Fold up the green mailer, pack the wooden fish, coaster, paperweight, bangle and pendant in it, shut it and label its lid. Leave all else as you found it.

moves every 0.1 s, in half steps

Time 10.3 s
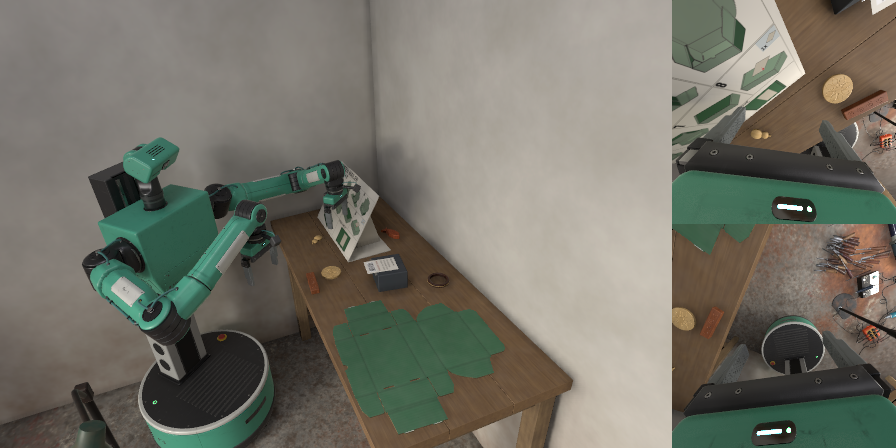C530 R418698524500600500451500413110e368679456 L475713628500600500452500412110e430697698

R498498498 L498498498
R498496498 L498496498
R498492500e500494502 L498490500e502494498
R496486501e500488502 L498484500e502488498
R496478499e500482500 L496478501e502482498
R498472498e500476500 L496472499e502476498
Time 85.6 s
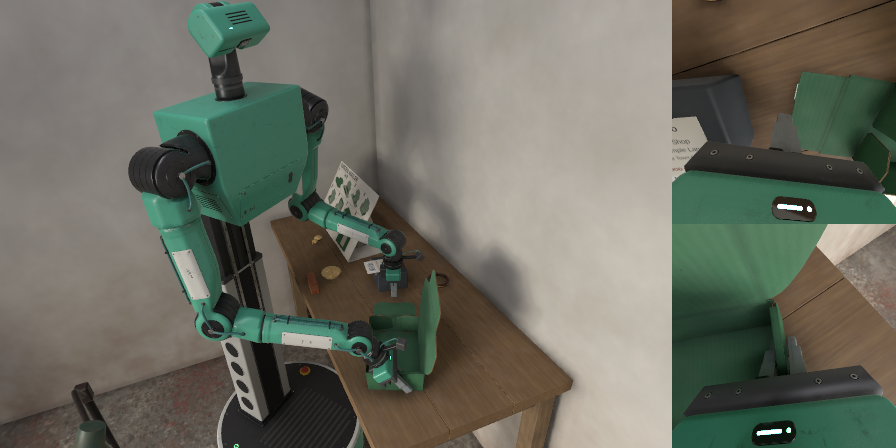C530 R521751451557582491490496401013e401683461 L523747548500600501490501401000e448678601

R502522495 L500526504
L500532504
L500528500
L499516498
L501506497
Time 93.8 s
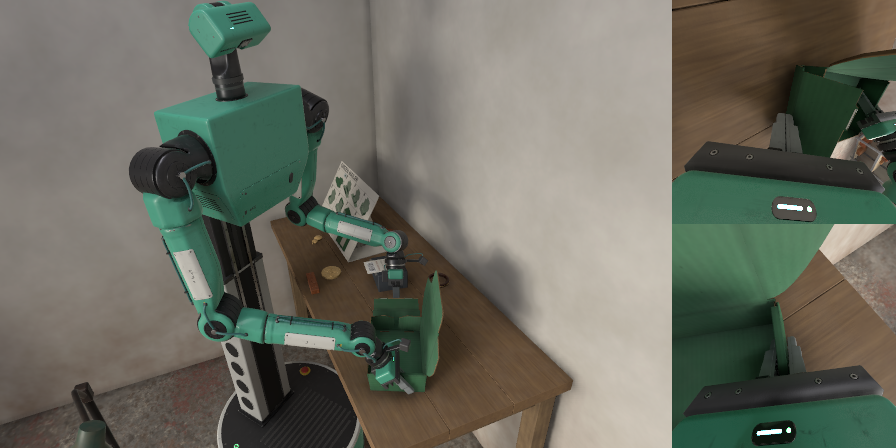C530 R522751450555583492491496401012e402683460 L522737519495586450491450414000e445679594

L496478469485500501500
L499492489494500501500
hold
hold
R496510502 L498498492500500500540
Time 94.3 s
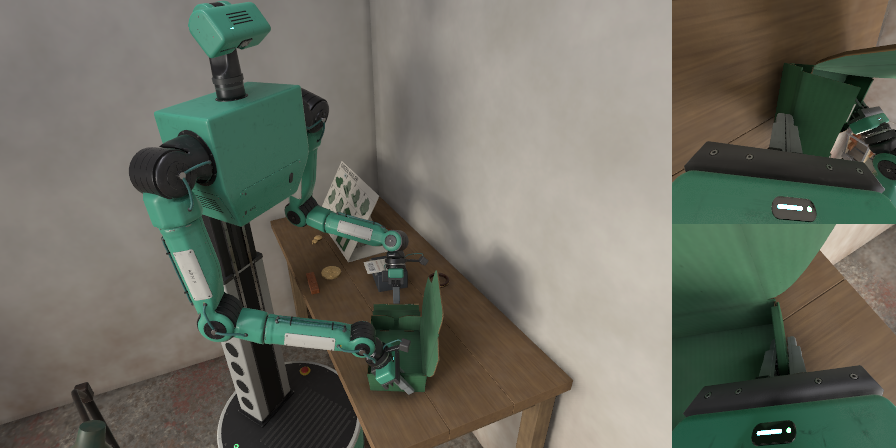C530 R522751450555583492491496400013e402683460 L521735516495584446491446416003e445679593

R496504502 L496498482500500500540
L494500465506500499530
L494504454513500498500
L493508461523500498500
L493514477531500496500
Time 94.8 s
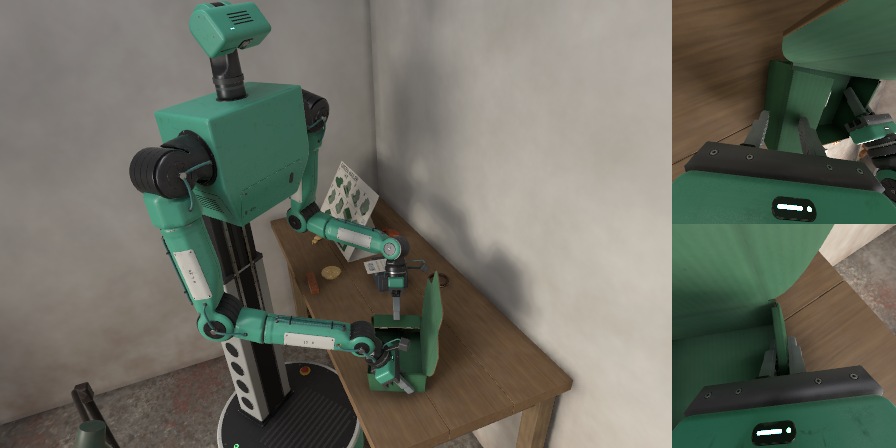C530 R523751450556582491490496401012e402683461 L521737507496590458491457410044e447681586

L497516488536500496500
L498516496536500496500
L498520501536500496500
L499522503536500496500
R496506502501500497497 L499524507536500496500
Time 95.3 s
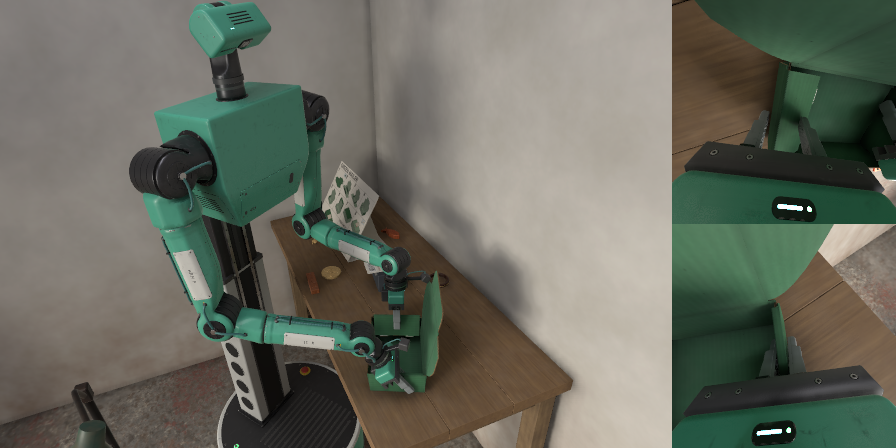C530 R523751450556582491490496401012e402683461 L521741506499599486490486401044e453683577

L501524511532500493500
L511520510516498474500
L521514507502500454500
L526510508495500444500
L529510506495500443500
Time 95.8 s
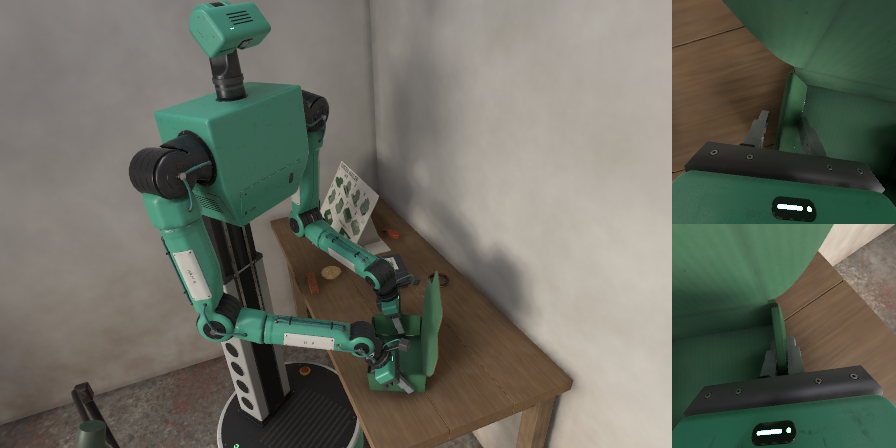C530 R523750450556582492490497401010e402683461 L525746508533594499491502400045e450683579

R496508502499500498505 L529508506495500443500
L527508505495502447500
R496508500499500498496 L516510506495502467500
L505514506
hold
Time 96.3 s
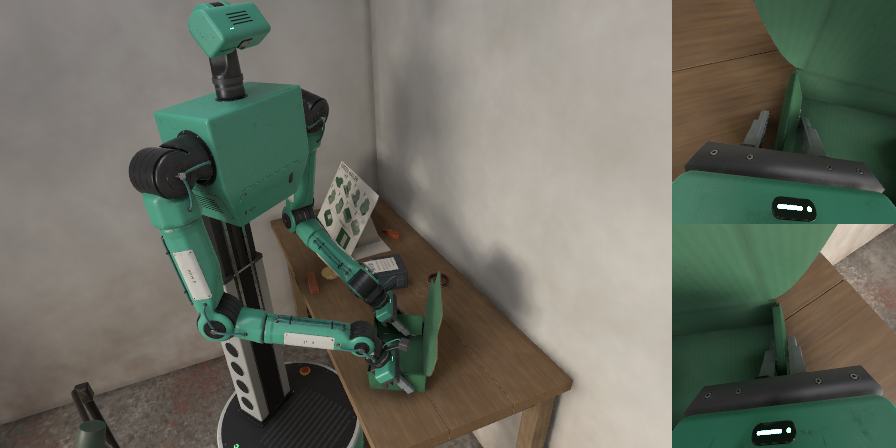C530 R522751451556582491490497401012e402683461 L529748508560580494490501401045e443681584

hold
hold
hold
hold
L501502506502500499469
hold
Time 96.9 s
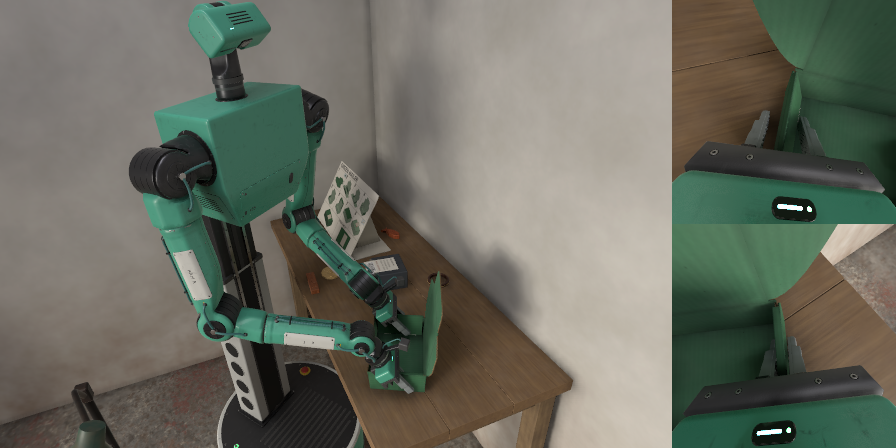C530 R522751451556582492490497401013e402683461 L529748508560580495489501401031e443681584

hold
R496506497498500496500 L505504511
L504510509504498498500
L504516509
L503522507505498497497
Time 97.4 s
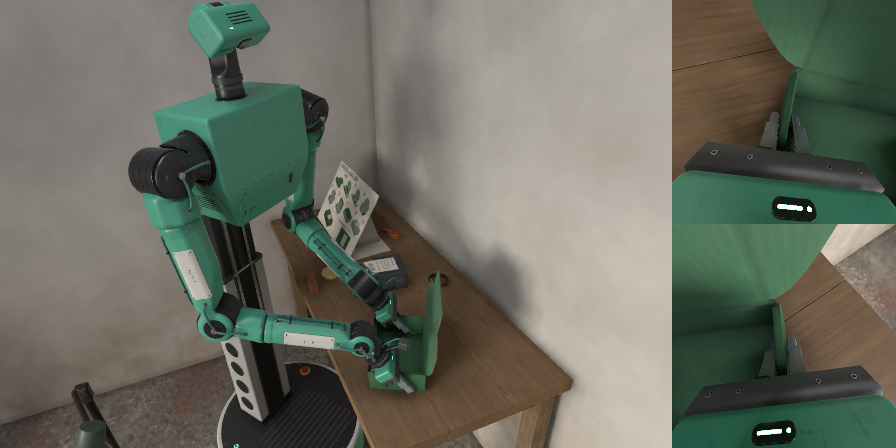C530 R523751451556582491490496401013e402683461 L529749509560580495490502401016e443681584

L503526507506498499500
L503524507
L505522506502500495500
hold
hold
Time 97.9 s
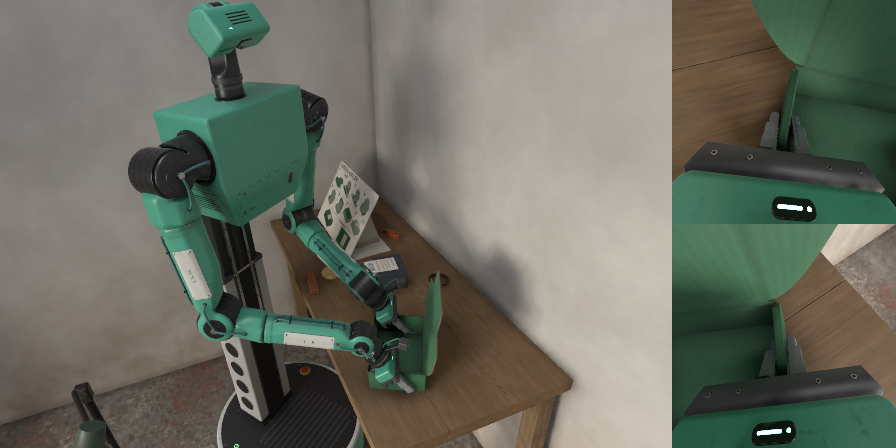C530 R522751451556582491490496401013e402683461 L529750509558581497490504401016e444681582

hold
hold
L504526505499500494492
L504530505499500494492
L505532502501500493494
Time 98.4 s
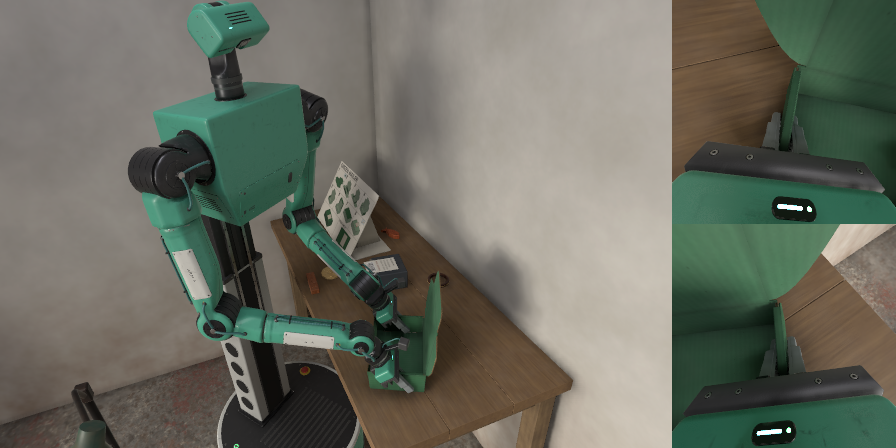C530 R522750451557582491490496401012e402683461 L529750509558581496489503401011e444681583

L504530505502498495494
L504530505504498494494
hold
hold
L504532505505494493514
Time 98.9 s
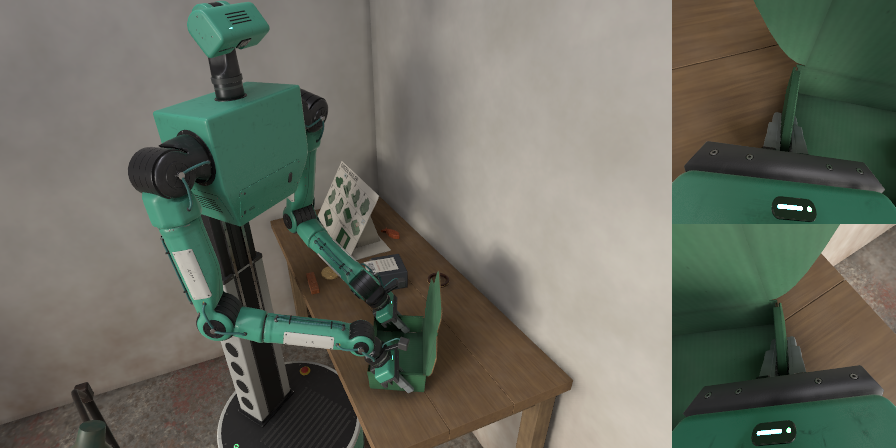C530 R522750451557582491490496401012e402683461 L529750509558581494488502401010e444681584

hold
L504534505
L506532504503496492488
hold
hold
hold
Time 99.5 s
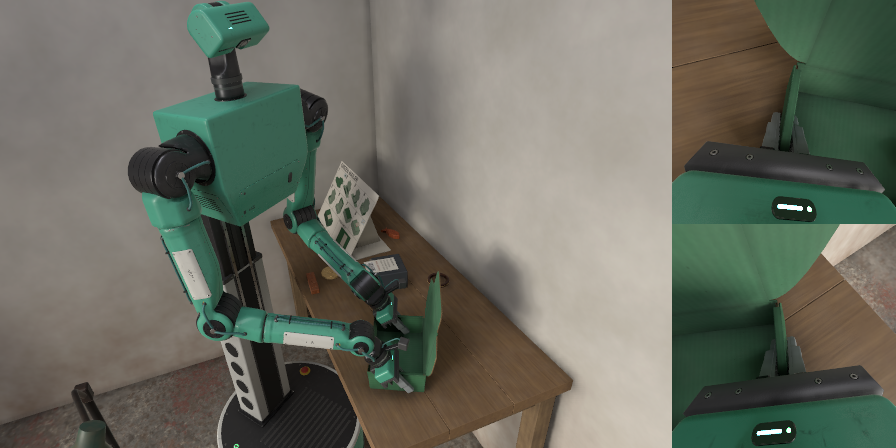C530 R522750451557582491490496401012e402683461 L529751509557582495488503401012e445681583

R497500499499500498517 L503512505504494489540
R498488501 L500490504504494489540e488496499
R498460501 L499466503501496488540
R498430501 L499444503500498491540
R496412500 L495418503500500496540
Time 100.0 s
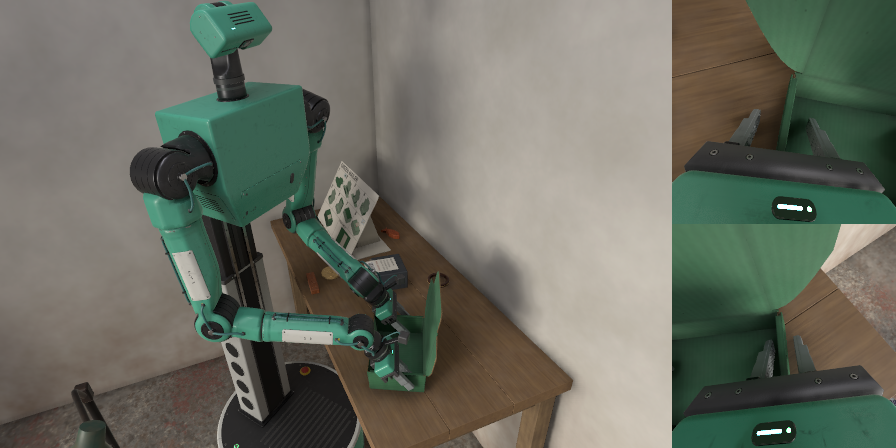C530 R523745450557582491490496401029e399683461 L529746509559581497489505401068e442681584

R495408494501496502500 L495406507501504497529
R485422474502486513500 L484424526504518500500
R473438453503476521500 L468448544507534501500e510478595
R460452439503468525500 L457476554508544503500
R452460432503464530500 L453494558509548505500
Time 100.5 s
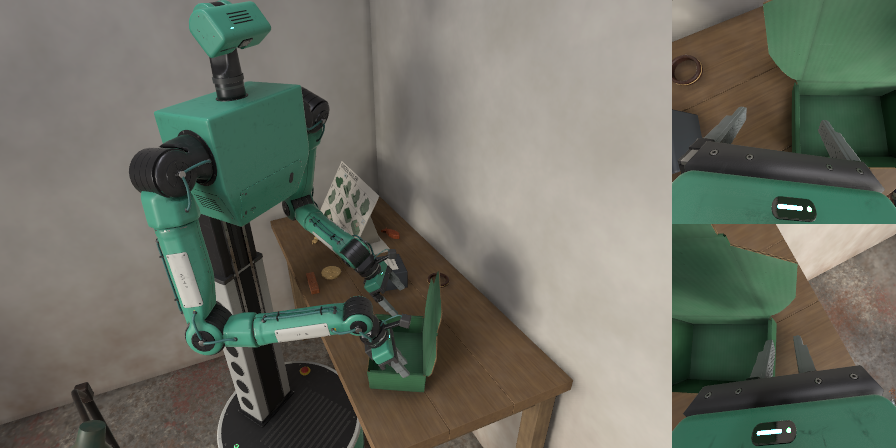C530 R516722441546589501507497400029e399681446 L522727517557581488467509406108e442676603

R450464429504462531500 L452502561512548506500
R449464427506462531500 L452502561512548506500
R448464425506462531500 L452502561512548506500
R453466429503466530500 L452502561512548506500
R470478457502478519500 L452504561509548505500e567426594
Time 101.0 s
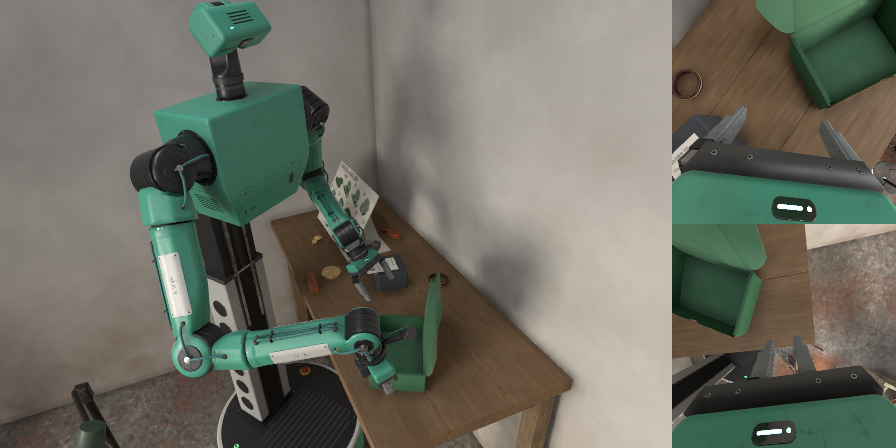C530 R503712422516597515539508408029e403672421 L509727534543586474428515432108e454659634

R489492486502492508500 L451502564509548505500e572420585
L449502565512546506500e572420572
L451502564512546506500
L451502564510548506500
L450502562510548506500
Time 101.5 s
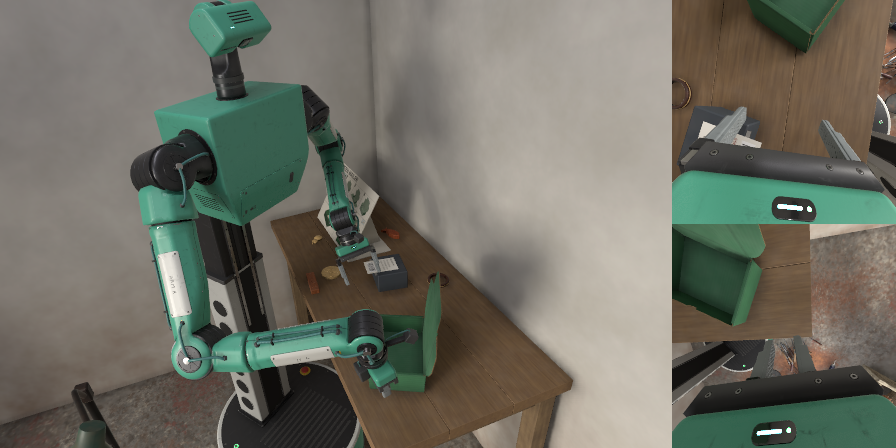C530 R502711420512598516542510410029e404671419 L496727552525591466405516473108e474637653

R497500499 L451500564511548504500
L449500565511548504500
L449502565512546506500
L450502566512546506500
L452500565512548506500
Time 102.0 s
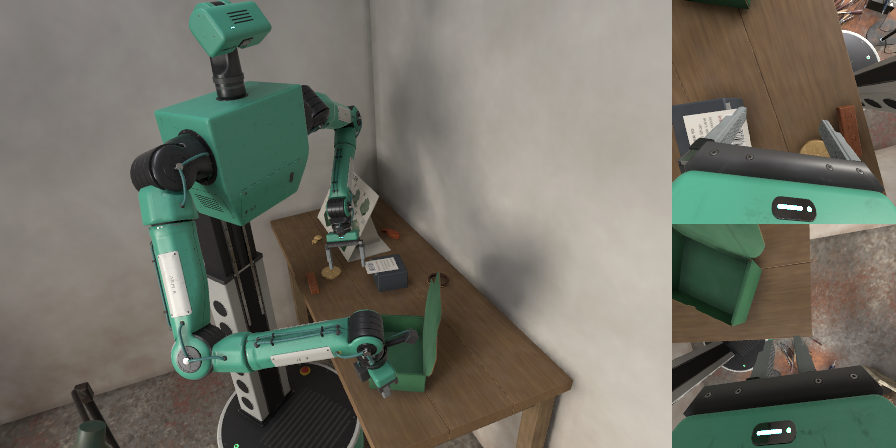C530 R502711420512598516542510410029e404671419 L483728570505595470403512520108e492618658

L450500566510548506500
L450500566510548506500
L450500566512548506500
L452500567511548504500
L457498563509544505500
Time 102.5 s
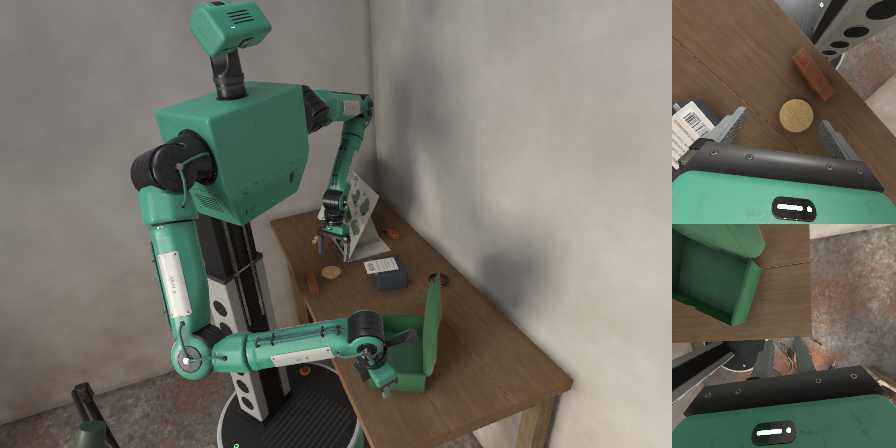C530 R502711420512598516542510410029e404671419 L470728588489598481422503563108e503608657

L472498538506526504500
L487500511503508501500
L496500500
hold
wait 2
L496498500
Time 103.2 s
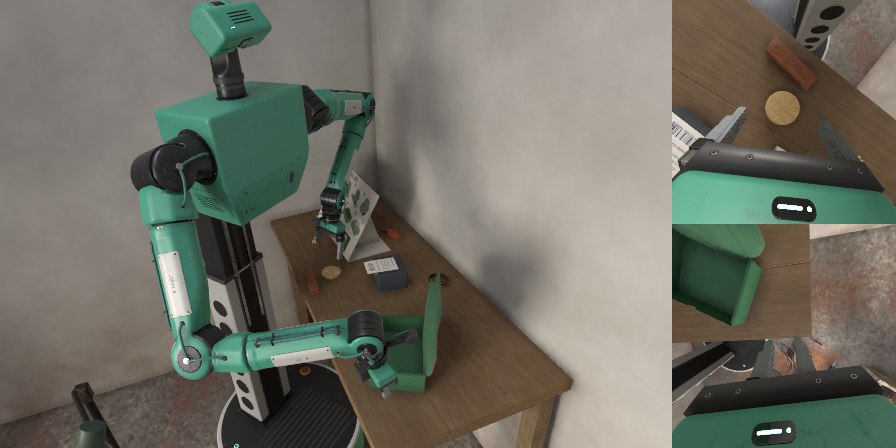C530 R502711420512598516542510410029e404671419 L466728593485598485430500572108e505607657

R496500500
hold
hold
hold
L496538502
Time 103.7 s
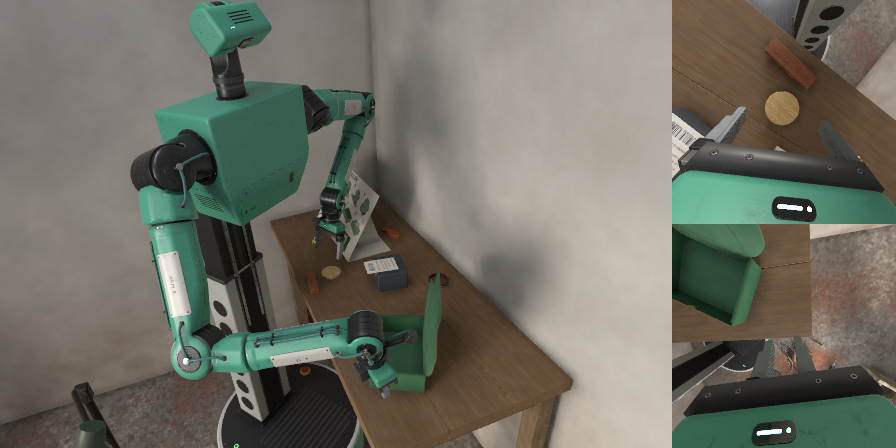C530 R502711420512598516542510410029e403671419 L466729593485598485430500572108e504607657

L495578504
L497590504
R497498499 L497584504
L498562501
L498538501
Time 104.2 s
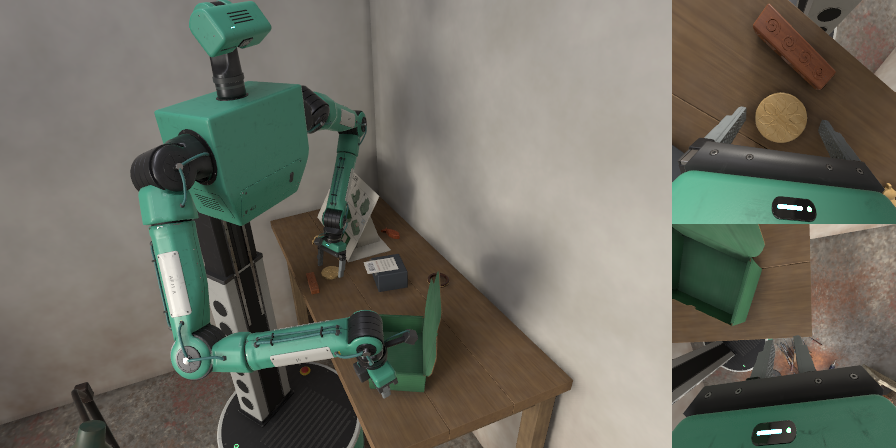C530 R502711420512598516542510410029e403671419 L466751594485598485430500572108e495623655

L498516501
L497502499
hold
hold
L498498501500500500460
L498500501500500500460
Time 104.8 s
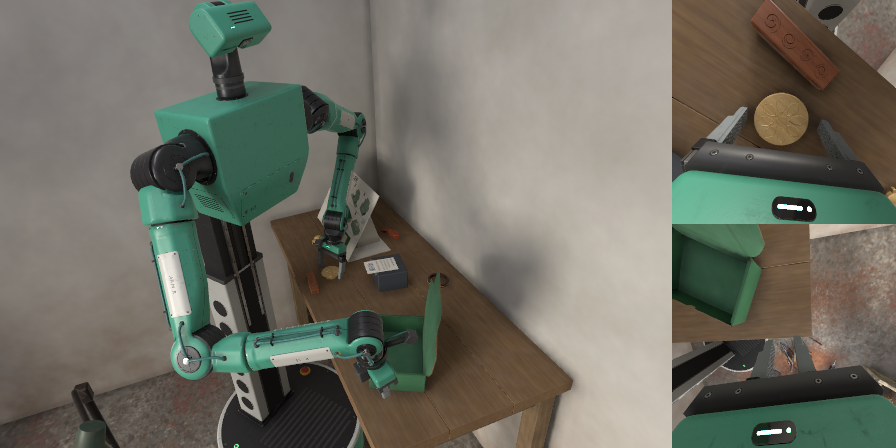C530 R502711420512598516542510410029e403671419 L466752594485598485430500571093e495624655

L497500499500500500460
L497498499500500500460
L497498499500500500490
L497498499502500499490
L497492499501500497490
L498452501
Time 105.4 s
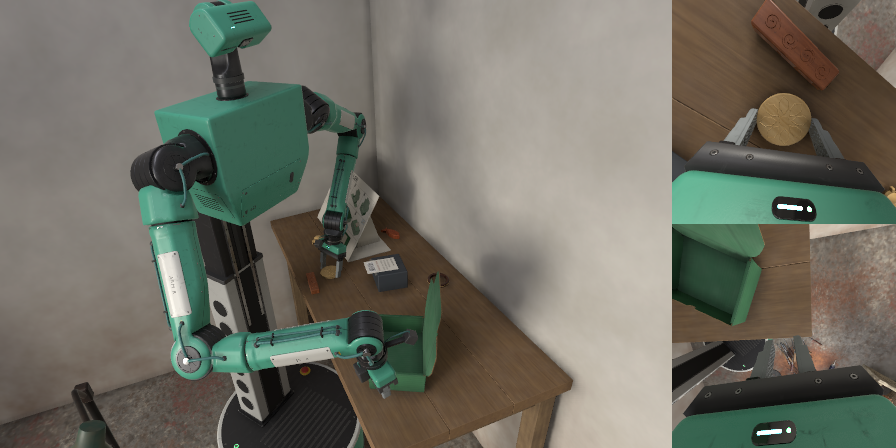C530 R502712420512598516542510410029e403671419 L466751594486598486430500572076e495624655

L499412498
L504398489500496500500
L508402474499488503500
L517424447498474501500
L529450422500460500500
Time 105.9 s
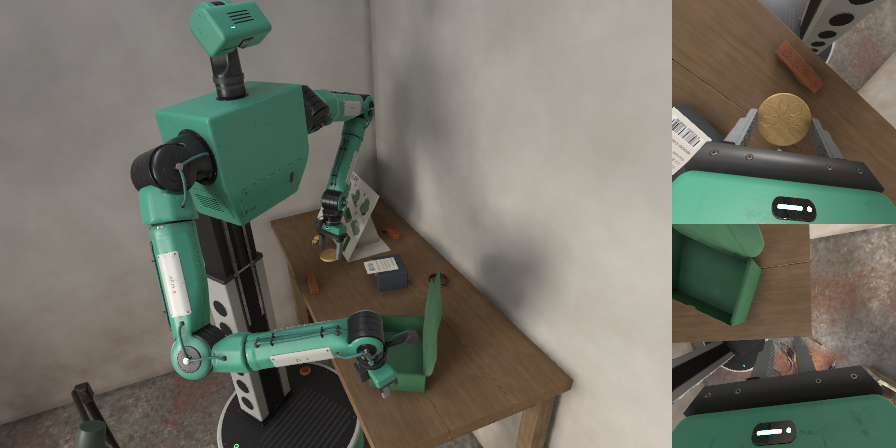C530 R502712420512598516542510410029e403671419 L468727588487598484423500564076e503609657

L535476408500454500500
L537492402500452500500
L538496400500450500500
L538496400499450498500
L539498401499450498500
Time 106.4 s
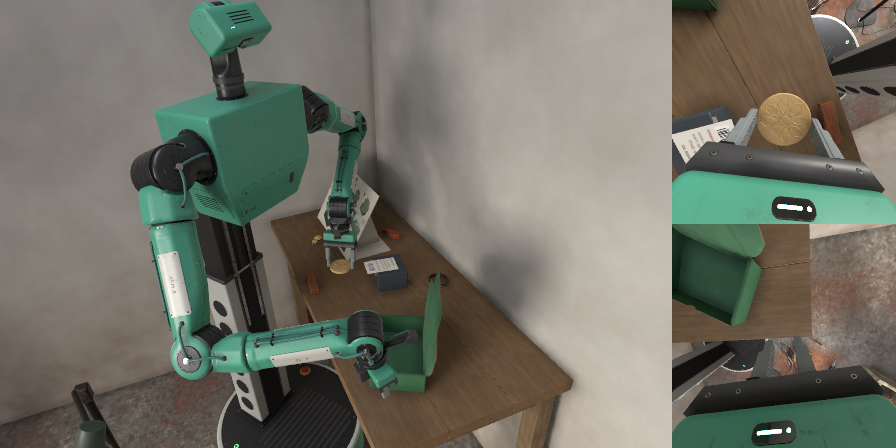C530 R502711420512598516542510410029e403671419 L479724561495598480402500522076e494627654

L539498401500450500500
L539498401500452500500
L540498403502452499500
L540498403501452497500
L539498401499452498500
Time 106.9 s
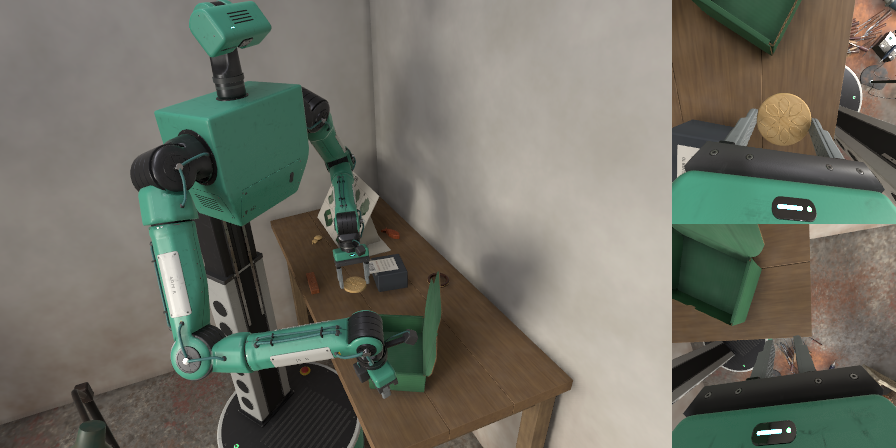C530 R502712420512598516542510410029e403671419 L491724534505598480403500474076e480656636

L538496404499450498500
L539496406500450500500
L538498404500450500500
L538498404499452498500
L538496404499452498500
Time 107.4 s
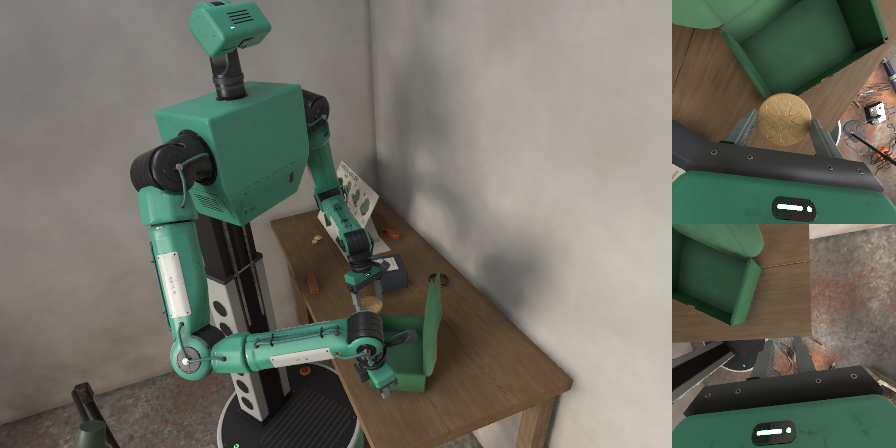C530 R501712420512598516542510410029e403671419 L502724507514598485426500432076e469677605

L539496406500450500500
L539496406500450500500
L537496407499452498500
L537500407499452498500
L537508411499454498500
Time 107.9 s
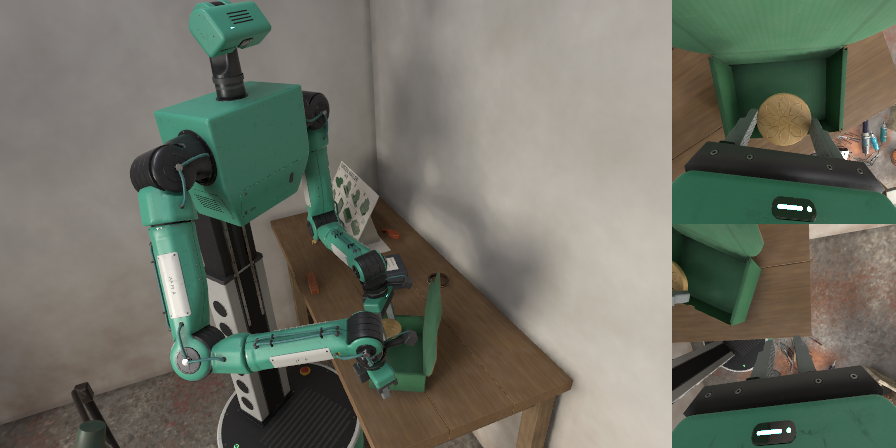C530 R501712419512598516542510410029e403671419 L513724480520598493466500406076e465683568

L526538434500466500500
L517574461500478500500
L508596485497490499500
L503598501
L499576507e510500502
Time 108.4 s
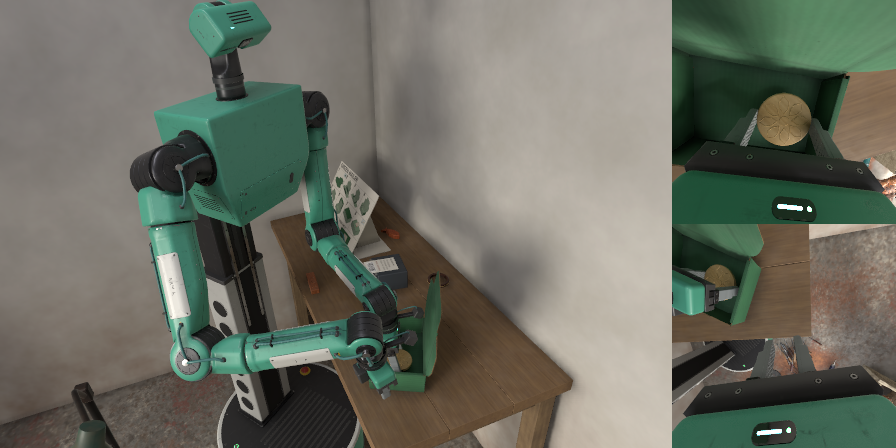C530 R501712419512598517542510410029e403671419 L517744469520598497485500401076e465682554

L498548505e512500501
L500524504
hold
hold
hold
hold
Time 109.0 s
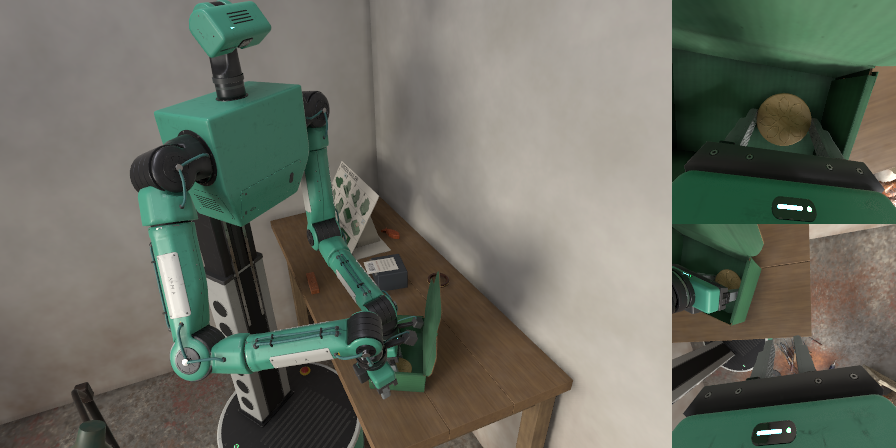C530 R501712419512598517542510410029e403671419 L517751470521598497484500401076e466682555

hold
L500498504
L501498506
hold
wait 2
L500498500500500500514
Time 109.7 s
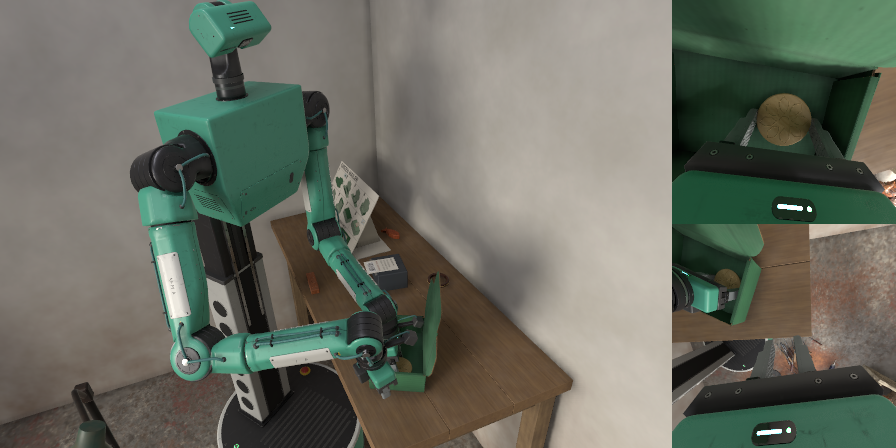C530 R501712419512598517542510410029e403671419 L518751470521598497484500401076e466682555

L500498500500500500509
L499498503
hold
L499478503
L499434503
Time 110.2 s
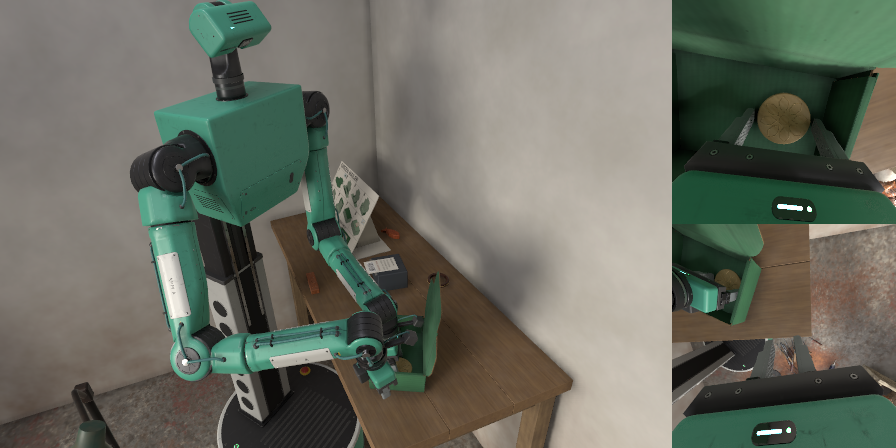C530 R501712419512598517542510410029e403671419 L518749470520598497484500401085e466682555

L500402504
L500394509500502500500
L502410528500508500500
L506442564502520499500
L509472593502530499500e522504596
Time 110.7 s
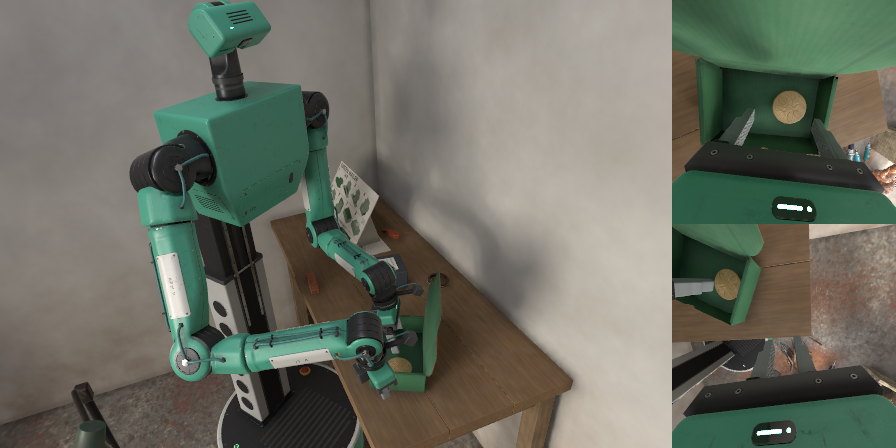C530 R501712419512598517542510410029e403671419 L518726477521598495477500403085e466683563

L509490607500534500500e523500613
L508498609501534502500e521492617
L509500607500534500500
L511500606500534500500
L509500607500532500500
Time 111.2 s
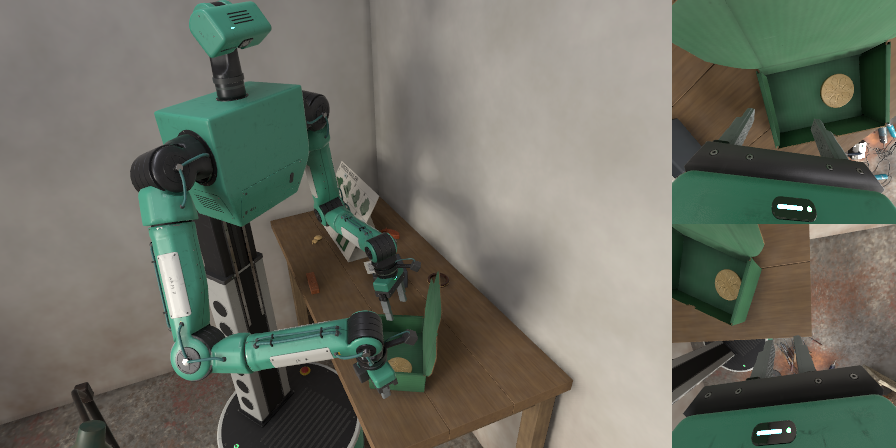C530 R501712420512598517542510410029e403671419 L521724503518598489449500414085e471680596

L509500607500532500500
L511502606500534500500
L518502602502536499500
L530502599502540499500
L544504592501542502500
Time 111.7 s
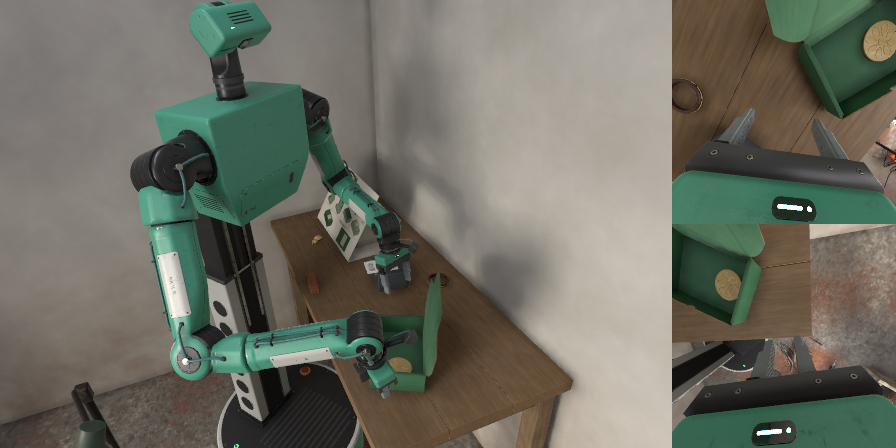C530 R501711420512598516542510410029e403671419 L526725535513598484421501439085e479663628

L560504582501544502500
L570504575500546500500
L577506567500546500500
L581506563500546500500
L582504560500548500500
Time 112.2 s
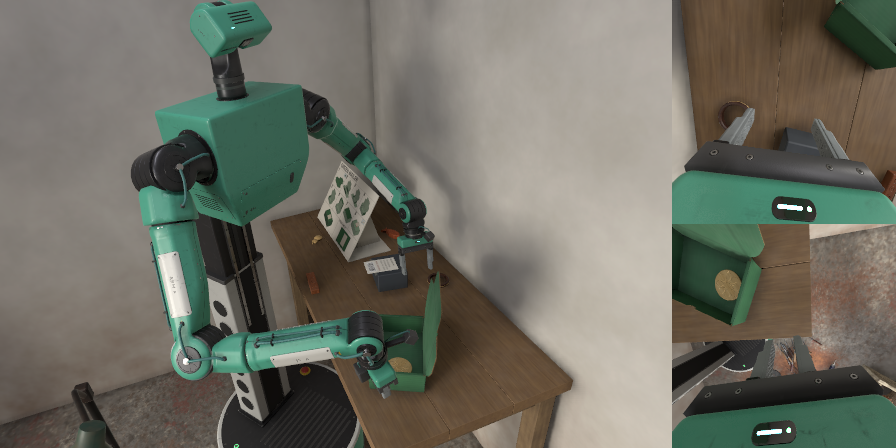C530 R502712420512598516542510410029e403671419 L547727555504598480402500479085e499642642

L582504560500548500500
L582504560499546498500e542472495
L564504549499538498500
L529500524500520500500
hold
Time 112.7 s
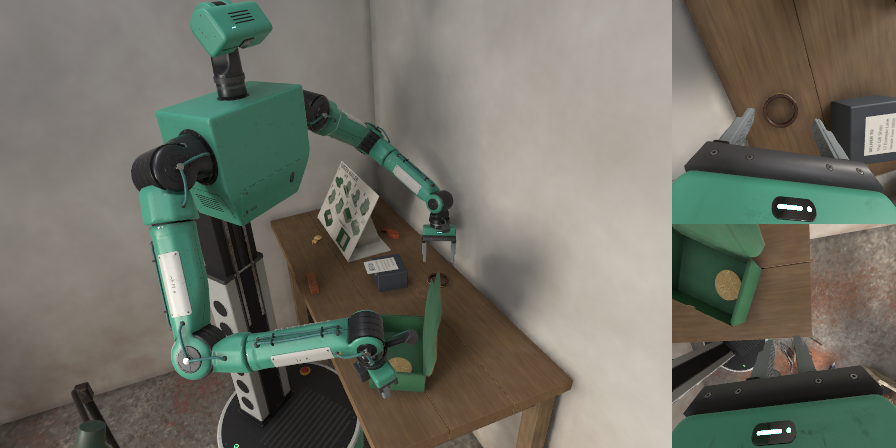C530 R502712420512598516542510410029e403671419 L565728569497598479401500515085e509634642

hold
hold
L498498501
hold
L496498497
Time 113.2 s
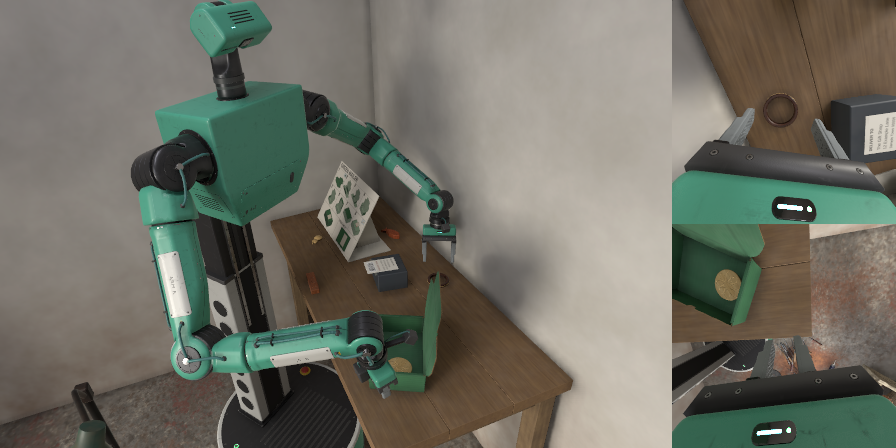C530 R502712420512598516542510410029e403671419 L565728569497598479401500515085e509635642

hold
hold
hold
L502536508500500500522
L505576515
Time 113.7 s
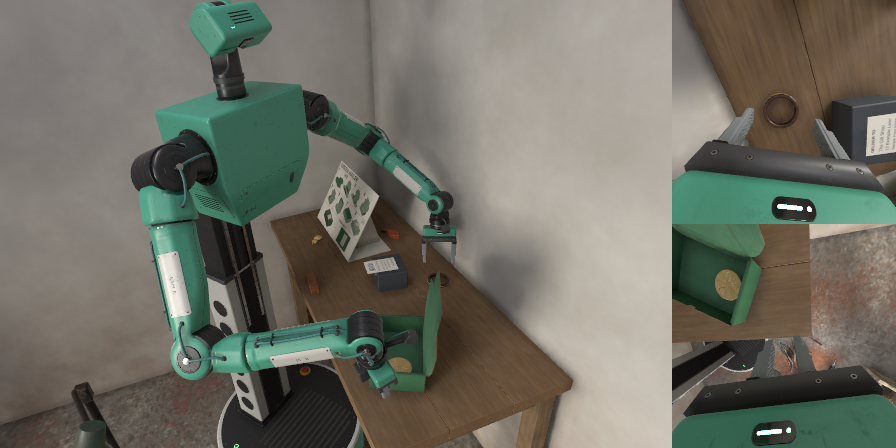C530 R501711420512598516542510410029e403671419 L565731569497598480401500515097e509636640

L503590512
L502584508501500497500
L499562503
L497536499
L497514499
